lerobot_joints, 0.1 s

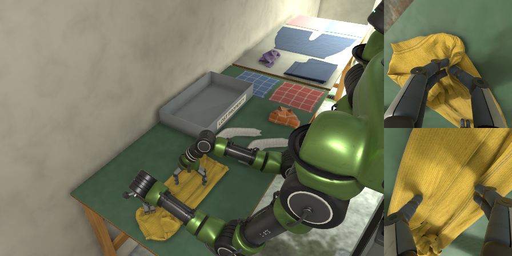R joints -21 17 88 12 -66 163, 591 -6 19, -1 0 -100, -80 -61 0, 100, tips 0 -59 145, 12 58 147, -12 58 146. L joints 4 19 87 27 -76 137, 632 207 34, 0 0 -100, 77 -64 0, 0, tips 0 9 146, 12 -5 147, -12 -5 147. Torso joints 601. Base. Camera 39 663 1004, 48 -61 -62, -80 -59 -4
{"right_j1.pos": -20.8, "right_j2.pos": 16.7, "right_j3.pos": 87.8, "right_j4.pos": 11.6, "right_j5.pos": -66.2, "right_j6.pos": 162.5, "right_grip.pos": 79, "right_thumb_x.pos": 0.0, "right_thumb_y.pos": -59.2, "right_thumb_z.pos": 145.4, "right_index_x.pos": 11.5, "right_index_y.pos": 58.1, "right_index_z.pos": 146.6, "right_middle_x.pos": -11.5, "right_middle_y.pos": 57.9, "right_middle_z.pos": 146.5, "left_j1.pos": 3.7, "left_j2.pos": 18.9, "left_j3.pos": 87.1, "left_j4.pos": 27.3, "left_j5.pos": -76.2, "left_j6.pos": 137.2, "left_grip.pos": 0, "left_thumb_x.pos": 0.0, "left_thumb_y.pos": 8.8, "left_thumb_z.pos": 145.8, "left_index_x.pos": 11.5, "left_index_y.pos": -5.0, "left_index_z.pos": 147.2, "left_middle_x.pos": -11.5, "left_middle_y.pos": -4.9, "left_middle_z.pos": 147.3, "t1.pos": 601.4, "forward.pos": 0.0, "left.pos": 0.0, "turn_left.pos": 0.0}

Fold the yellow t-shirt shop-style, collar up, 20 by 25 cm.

{"right_j1.pos": -20.7, "right_j2.pos": 16.6, "right_j3.pos": 87.6, "right_j4.pos": 11.6, "right_j5.pos": -66.0, "right_j6.pos": 162.5, "right_grip.pos": 79, "right_thumb_x.pos": 0.0, "right_thumb_y.pos": -59.1, "right_thumb_z.pos": 145.6, "right_index_x.pos": 11.5, "right_index_y.pos": 57.3, "right_index_z.pos": 146.1, "right_middle_x.pos": -11.5, "right_middle_y.pos": 56.1, "right_middle_z.pos": 147.2, "left_j1.pos": 3.8, "left_j2.pos": 18.5, "left_j3.pos": 87.3, "left_j4.pos": 27.3, "left_j5.pos": -76.1, "left_j6.pos": 137.0, "left_grip.pos": 0, "left_thumb_x.pos": 0.0, "left_thumb_y.pos": -23.2, "left_thumb_z.pos": 125.9, "left_index_x.pos": 11.5, "left_index_y.pos": 19.4, "left_index_z.pos": 132.7, "left_middle_x.pos": -11.5, "left_middle_y.pos": 20.3, "left_middle_z.pos": 132.5, "t1.pos": 601.3, "forward.pos": 0.0, "left.pos": 0.0, "turn_left.pos": 0.0}
